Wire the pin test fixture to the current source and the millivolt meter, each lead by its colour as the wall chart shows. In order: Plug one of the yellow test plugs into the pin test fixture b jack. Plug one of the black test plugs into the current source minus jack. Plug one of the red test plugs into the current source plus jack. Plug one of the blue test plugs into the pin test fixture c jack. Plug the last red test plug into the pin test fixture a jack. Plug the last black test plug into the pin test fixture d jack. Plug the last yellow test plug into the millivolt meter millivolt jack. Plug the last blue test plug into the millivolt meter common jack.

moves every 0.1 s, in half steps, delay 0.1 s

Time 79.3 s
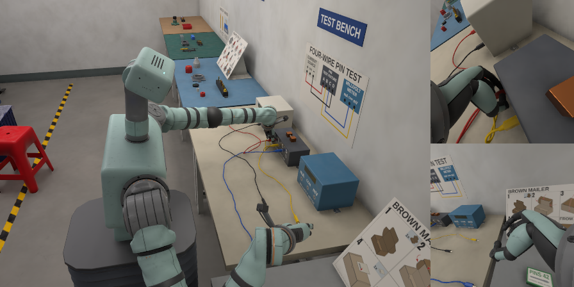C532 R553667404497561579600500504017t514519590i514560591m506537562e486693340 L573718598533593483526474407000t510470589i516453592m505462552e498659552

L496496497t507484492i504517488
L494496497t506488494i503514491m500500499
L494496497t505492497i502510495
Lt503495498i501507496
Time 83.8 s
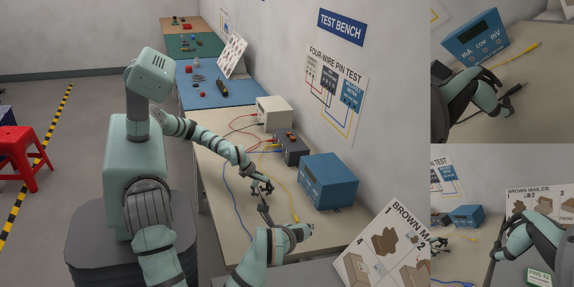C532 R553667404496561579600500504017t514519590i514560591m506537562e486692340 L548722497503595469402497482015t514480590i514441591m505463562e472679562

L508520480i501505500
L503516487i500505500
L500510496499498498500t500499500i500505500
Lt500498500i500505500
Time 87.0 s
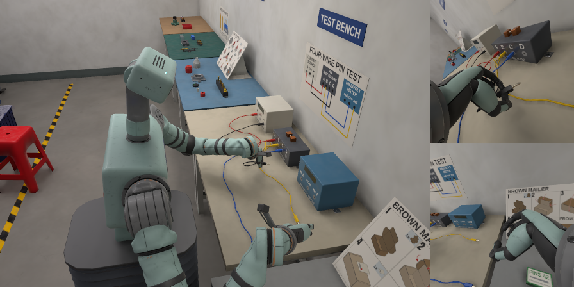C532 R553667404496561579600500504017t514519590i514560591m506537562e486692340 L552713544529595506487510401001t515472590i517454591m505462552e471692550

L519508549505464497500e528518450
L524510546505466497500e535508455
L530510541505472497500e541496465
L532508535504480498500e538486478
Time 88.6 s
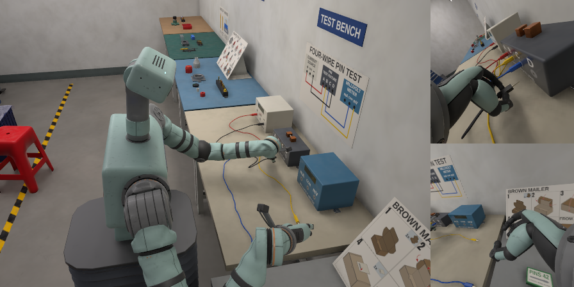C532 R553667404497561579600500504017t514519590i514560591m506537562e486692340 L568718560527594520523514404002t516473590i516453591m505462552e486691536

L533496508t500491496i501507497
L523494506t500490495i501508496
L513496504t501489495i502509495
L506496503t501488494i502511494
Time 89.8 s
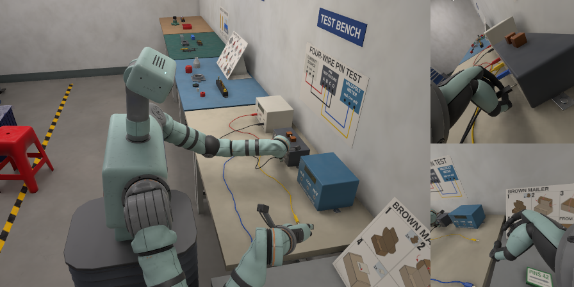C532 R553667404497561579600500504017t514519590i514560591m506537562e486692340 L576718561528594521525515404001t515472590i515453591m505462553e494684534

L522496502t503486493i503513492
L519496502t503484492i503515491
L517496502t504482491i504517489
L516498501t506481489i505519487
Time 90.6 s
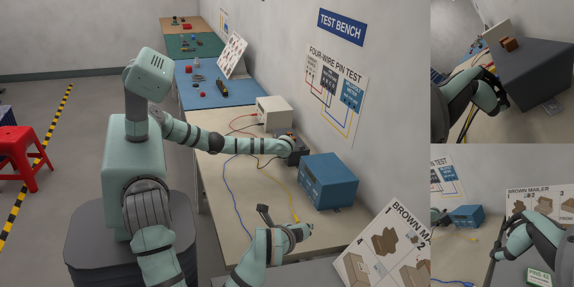C532 R552667404497561579600500505017t514519590i514560591m506537562e486692340 L580718562528594522525515404000t512470589i515453592m505462553e500678532

hold
hold
L502498499t507481489i505521484
L496498502t506485492i504518488
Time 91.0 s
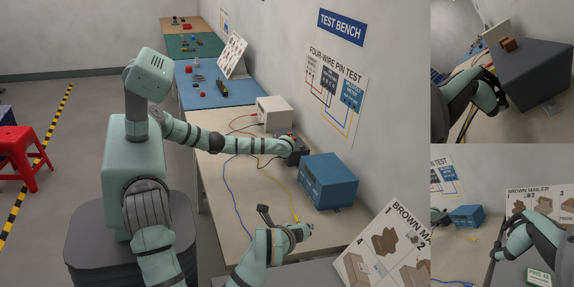C532 R553667404497561579600500504017t514519590i514560591m506537562e486692340 L581718562528594522525515404000t511469589i515453592m505462552e500678531

L494498501t505489495i503514491
L494498501t504493497i502510494
Lt503495498i502508496
Lt502496499i501506497
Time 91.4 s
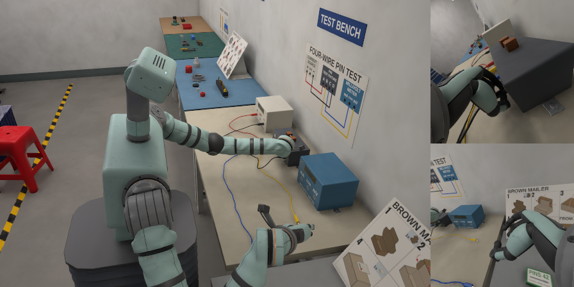C532 R553667404496561579600500504017t514519590i514560591m506537562e486692340 L580718562528594521525515404001t513471589i516453592m505462552e499680532

Lt502497499i500505497
Li499504498m500500501
Lt501498500i500503499
L496498500t500499500i500501500
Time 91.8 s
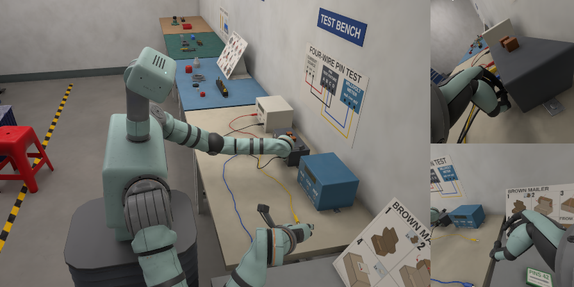C532 R553667404496561579600500504017t514519590i514560591m506537562e486692340 L580718562528594521525514404001t513472589i515453592m505462553e498680533

L493496499t500501500i501500500m500500499
L491486491500504500500i501499500m500500499
L490472480498512501500t500502499i501498499e487510514
L489468465496524502500t500503500
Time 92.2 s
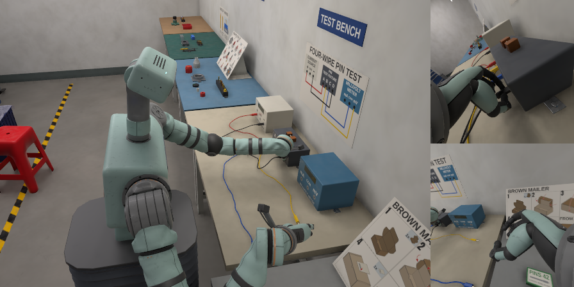C532 R553667404496561579600500504017t514519590i514560591m506537562e486692340 L579716561528594520522514404004t513473590i516449594m505462552e497681533

L488470450496532502500t500506500i500496498m500500502
L490476442496536502500t500509501i498490499m500501505
L492482437496538502500t501506501
L495486433497538504500i498495500m500500505e484510508
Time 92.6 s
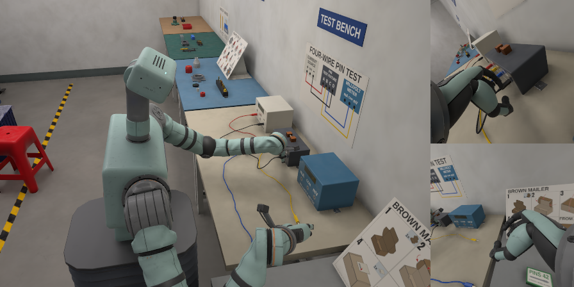C532 R553667404496561579600500504017t514519590i514560591m506537562e486692340 L577711549531595511497512401014t513480590i516443592m505463555e491686536

L494490431497538504500m500500505
L495492429495538503500m500500505
L495494426495538503500
L497498425495536503500e496502502
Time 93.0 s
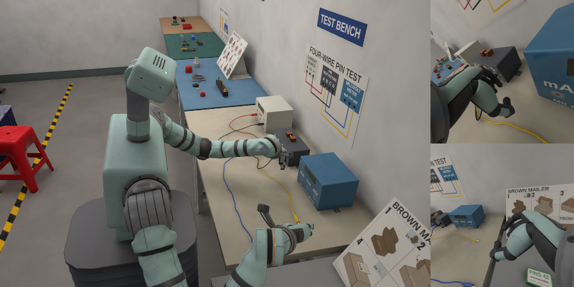C532 R553667404496561579600500504017t514519590i514560591m506537562e486692340 L576709533530595500468509406016t514481590i514440592m505463561e488689537

L497500425495536503500e501498502
L497500425496538502500e502498499
L497502425496538502500e504498498
L497502425495538503500e505496497
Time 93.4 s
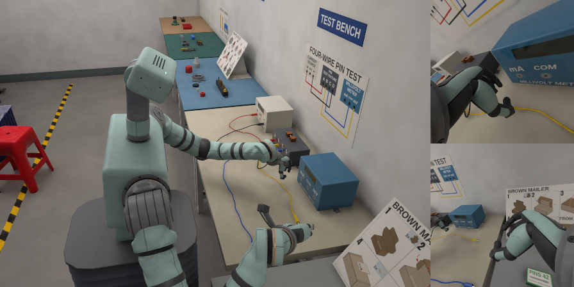C532 R553667404496561579600500504017t514519590i514560591m506537562e486692340 L575710516526596489443507418016t514481590i514440592m505463562e487689537

L498504427495538503500e509494495
L499506428495538503500e509494495
L499508428495538503500e511494494
L501510432496538502500e512492494
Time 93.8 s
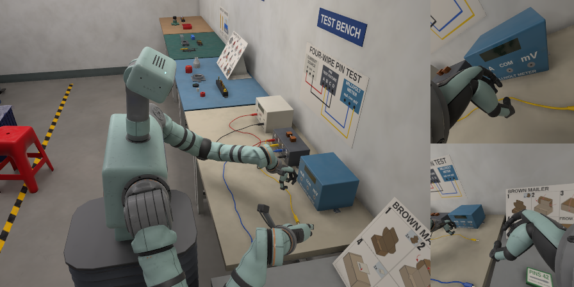C532 R553667404496561579600500504017t514519590i514560591m506537562e486692340 L575712499519596480421503438016t514481590i514440592m505463562e488688536

L501512436496538502500e512492494
L500512439495538503500e512492494
L500512444495538503500e514490493
L499516451495536503500e513490495
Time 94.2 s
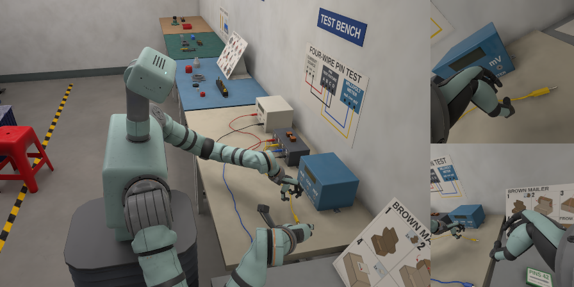C532 R553667404496561579600500504017t514519590i514560591m506537562e486692340 L575715484510596473407500464016t514481590i514440592m505463562e491687534

L499518460495536503500e512492496
L500516473496530502500e507494496
L500514487498522501500e504494498
L499508494498512501500
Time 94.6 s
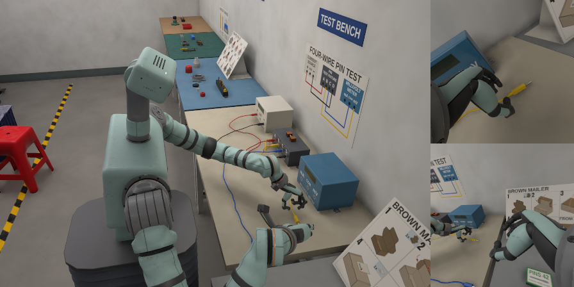C532 R553667404496561579600500504017t514519590i514560591m506537562e486692340 L575719475501595470401497488016t514481590i514440592m505463562e493685533

L497502499
L498500501500502500500
hold
hold
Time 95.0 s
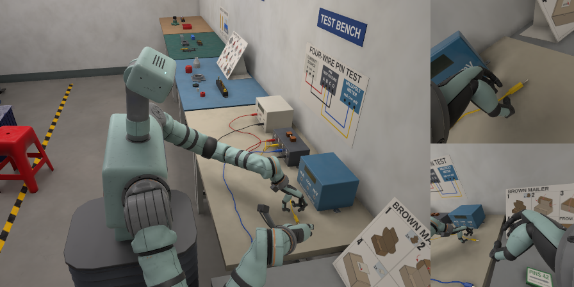C532 R553667404496561579600500504017t514519590i514560591m506537562e486692340 L575721475499595469400497492016t514481590i514440592m505463562e494685533

hold
L502504490t500495500i500505500
L505512479499498498500
L507516478i501505500
L507518483500498500500i501506500
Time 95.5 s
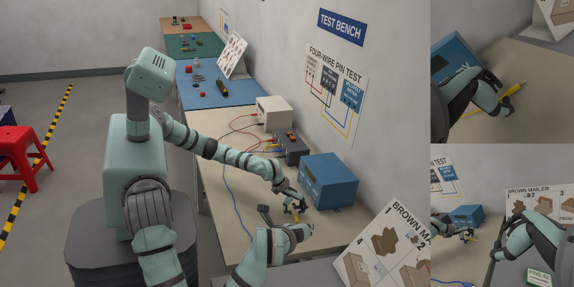C532 R553667404496561579600500504017t514519590i514560591m506537562e486692340 L576722472500595469400497491012t514478590i514444592m505463562e494685531

L503516489500498500500t501498500i501506500
L500510496i501506500
Lt500497500i500506500
Lt500497500i500505500
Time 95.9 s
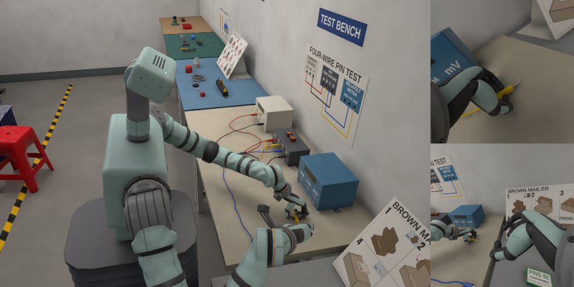C532 R553667404496561579600500504017t514519590i514560591m506537562e486692340 L577726469500595469401497490006t515475590i515450592m505463562e495686528

Lt499500500i500501500
Lt500496498i501504497m500500499
Lt501491495i502509494m500500497
Lt502487493i503512492
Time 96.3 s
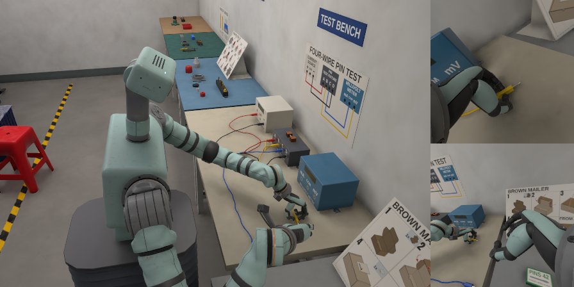C532 R553667404496561579600500504017t514519590i514560591m506537562e486692340 L577726469500595469401497490004t514475591i516452592m505463562e495686527

L496496502t501492496i501507496m500500497
L496478502t501496499i501503499m500500497
L495458503498496501500
L492452506495484503500m500500497
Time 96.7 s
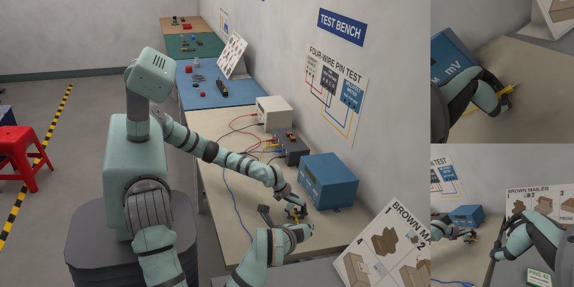C532 R553667404496561579600500504017t514519590i514560591m506537562e486692340 L577725469500595469401497490002t515473590i516454590m505463558e495686528

L490456507493472504500t501493498i501506498
L488464508494466505500
L487470509493464508500t501493497m500500498
L487476509493464508500t501492496i500507496m500500498
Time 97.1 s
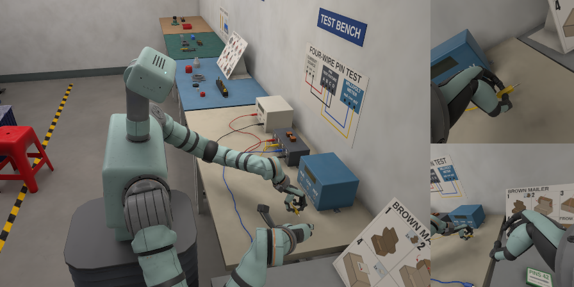C532 R553667404496561579600500504017t514519590i514560591m506537562e486692340 L576716471504594465404493472002t515473591i517454591m505463555e495686528

L485482510492464506500t502490495i501509495e500508487
L486486512492464506500t501492496i501507496m500499498
L486488512493464508500t501494497i501506498
L486490512493464508500
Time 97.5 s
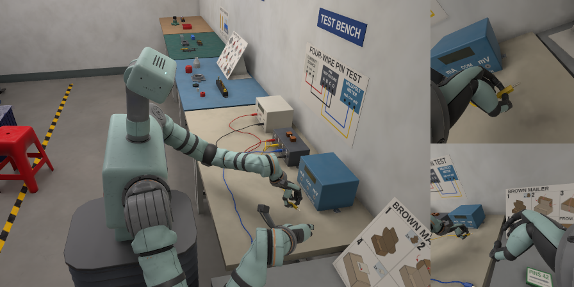C532 R553667404496561579600500504017t514519590i514560591m506537562e486692340 L573712473509592461416485447001t515473590i516454591m505463553e494689525

L486494512494464505500t501492496i501507497
L488496511494464505500t502490495i502508495e499506480
L489498513493464508500t501491496i501507496e507496492
L489500514493464508500t501493497i501506497e505498488
